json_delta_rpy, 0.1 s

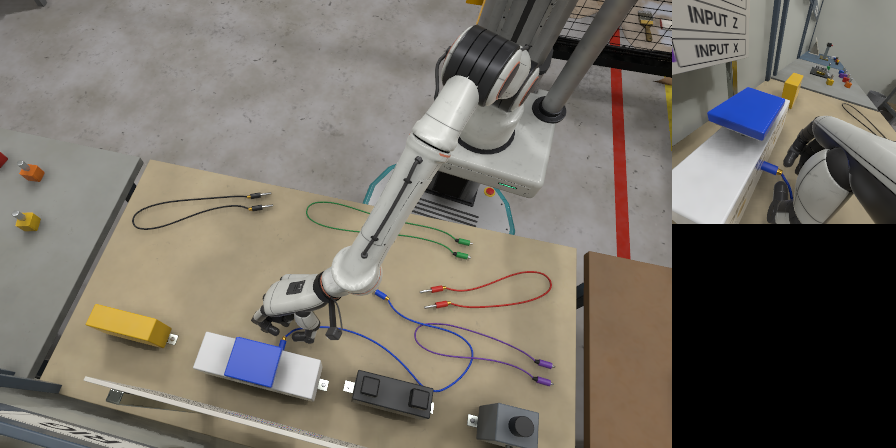R 739 -286 856, 37 4 -93, 11 -99 0, 14, tips 24 41 155, 24 92 157, 9 62 105, -14 58 93, -30 56 83. Base. Camera 876 -101 1875, -40 -16 -90, -35 94 -1

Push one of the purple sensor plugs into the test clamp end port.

{"arm": {"position": {"x": -11.4, "y": -1.2, "z": 6.0}}, "base": {"forward": -0.4, "left": 0.0, "turn_left": 0.0}}
